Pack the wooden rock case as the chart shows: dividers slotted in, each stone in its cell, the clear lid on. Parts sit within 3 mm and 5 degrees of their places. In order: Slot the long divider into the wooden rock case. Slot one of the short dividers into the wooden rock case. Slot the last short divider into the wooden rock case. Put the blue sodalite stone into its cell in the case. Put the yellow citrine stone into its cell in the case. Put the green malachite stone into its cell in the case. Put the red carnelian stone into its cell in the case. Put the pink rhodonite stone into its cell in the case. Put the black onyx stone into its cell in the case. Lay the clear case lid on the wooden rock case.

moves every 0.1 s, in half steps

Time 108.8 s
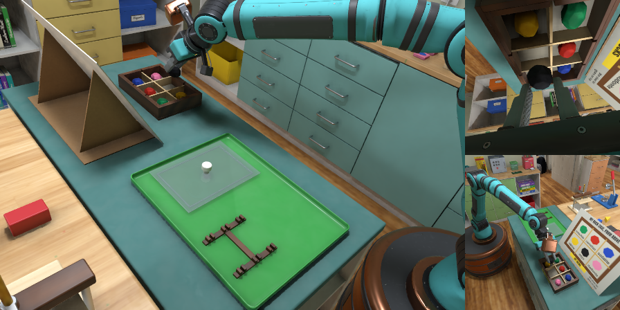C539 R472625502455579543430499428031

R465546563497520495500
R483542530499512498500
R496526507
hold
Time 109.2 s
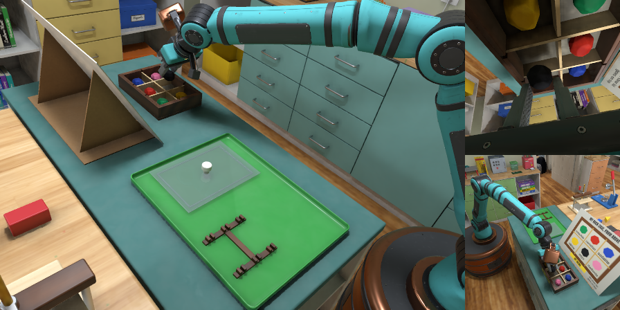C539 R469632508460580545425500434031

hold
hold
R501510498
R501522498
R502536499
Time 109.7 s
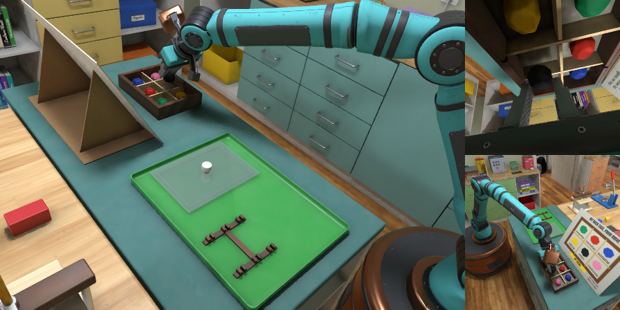C539 R469634508460580545425500434031

R502540499
R502534499
R502526499
hold
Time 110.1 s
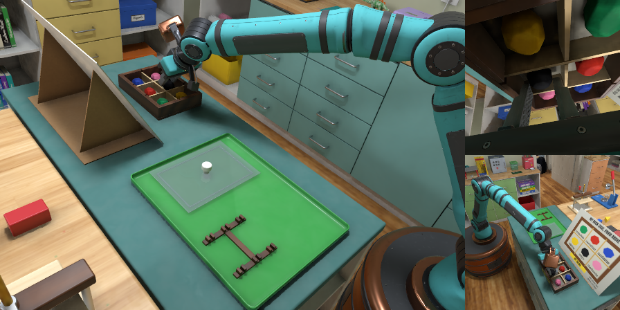C539 R469641508460580545425500434031

hold
hold
R501498498500500500510
R501498498500500500505
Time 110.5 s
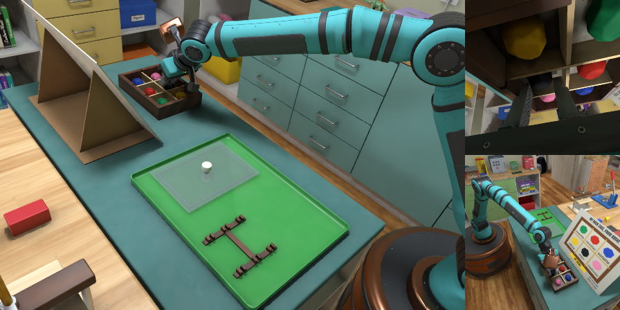C539 R469642508460580545425500434031

hold
R502496499
hold
hold
R502478499
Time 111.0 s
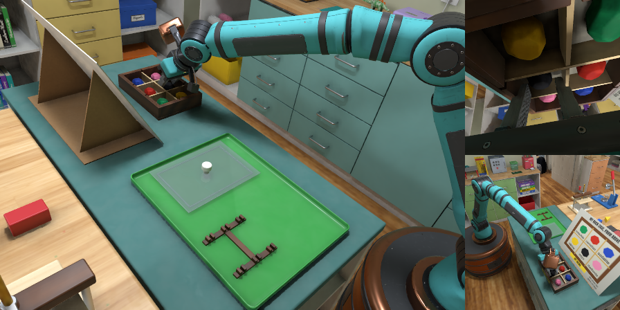C539 R469642508460580545425500434036

R503458497
R507430483502496501500
R514414465501488502500
R528422427503478503500
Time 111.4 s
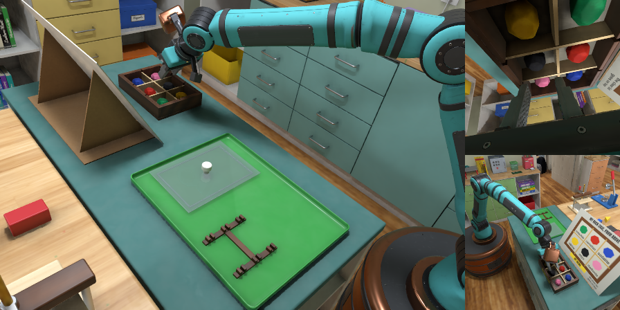C539 R469633506459579545427500432036

R541444393503470505500
R549470366503462505500
R554486357505456506514
R555494354504452507500
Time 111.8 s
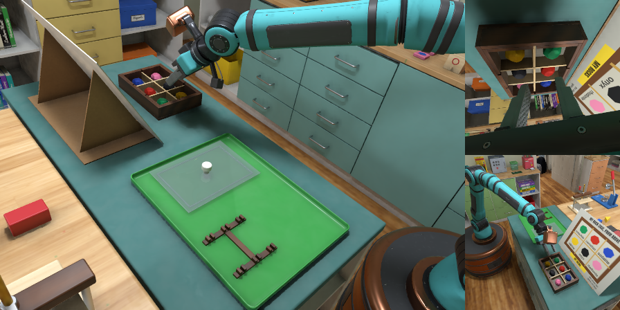C539 R478625482446577535446500416045

R555498354505448510500
R553498353502448513500
R554498357504448516500
R550498365502450515500
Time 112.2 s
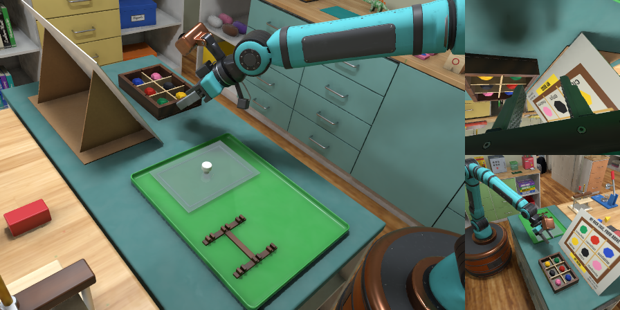C539 R486626457432571519474500403050

R548498372502454515500
R543498379500458515500
R543498379499460516500
R546504378499460516500
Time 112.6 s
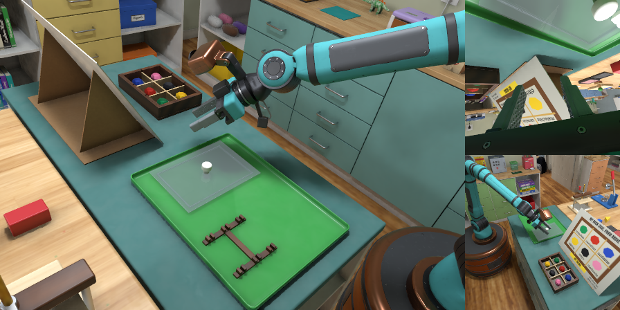C539 R493626438424565503496500400050

R546512378497462516500
R540528391498468514500
R531540413497474512500
R520546445498482508500
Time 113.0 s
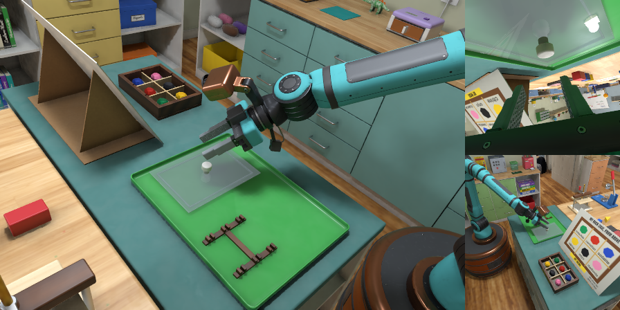C539 R500631417420558486517501402050

R510540474
R504524493
R502510499498498499500
R502500499
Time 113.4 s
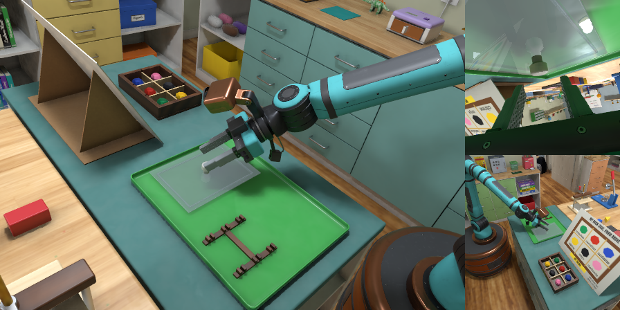C539 R500635416420557483520500402050

hold
hold
hold
R502508499
R503520497
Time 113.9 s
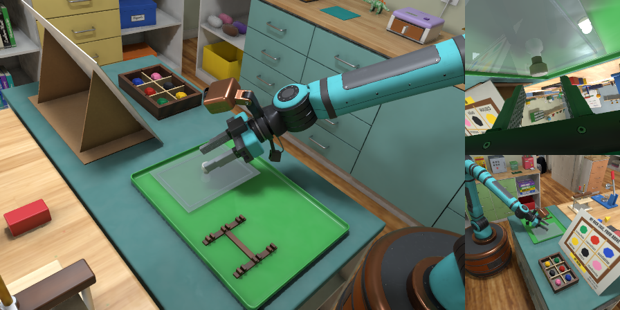C539 R500636416420557483520500402050

R503528497
R501526496
R502520499
R502516499
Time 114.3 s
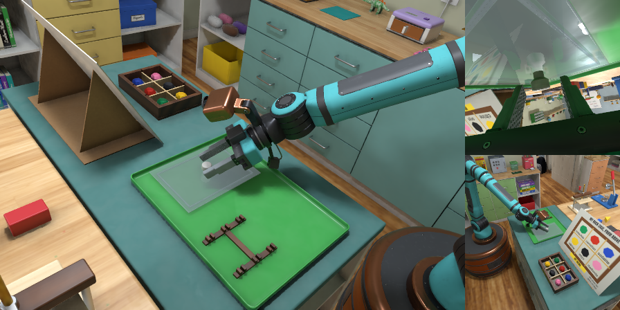C539 R500641415420557483520500402050

hold
R502502501500500500460
R502498501500500500460
R502498499500500500460
